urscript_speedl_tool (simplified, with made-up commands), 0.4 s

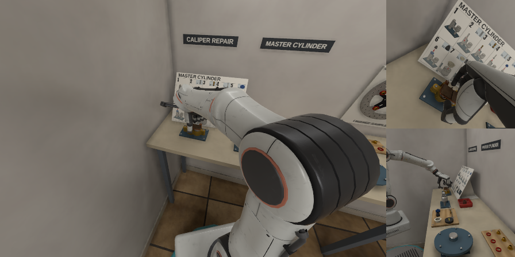R 0 504 612, 1 100 3, 29 -4 96, 31, tips 23 30 159, 23 101 159, 9 63 94, -14 58 83, -31 57 75. Camera 561, 0 65 76, 100 0 0

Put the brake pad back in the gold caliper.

speedl(in_tool([0.000, -0.005, -0.110, -0.04, 0.03, 0.04]), a=5)
rq_move(186)
set_thumb([0.000, 0.002, -0.001])
set_index([0.000, 0.000, 0.000])
set_middle([0.000, -0.004, 0.020])
set_ring([-0.001, 0.002, 0.016])
set_little([0.001, 0.001, 0.011])
